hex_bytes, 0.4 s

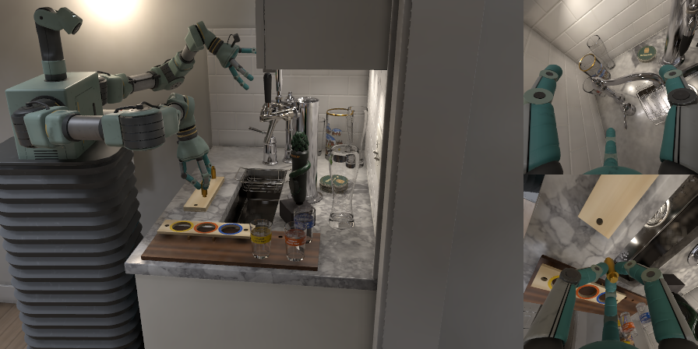R -188 573 1379, 21 98 -1, 98 -21 0, 13, tips 0 -13 147, 13 8 146, -14 8 147. L -34 322 1807, 81 57 -13, -16 0 -99, 142, tips 0 82 147, 71 -41 147, -71 -41 147. Base. Camera 678, -1 37 93, 100 2 0

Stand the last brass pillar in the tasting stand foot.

9596AC96A8058027CBFEE8008008008008008008008008007FD7F5801800800800000800800800800800800800800800800800800
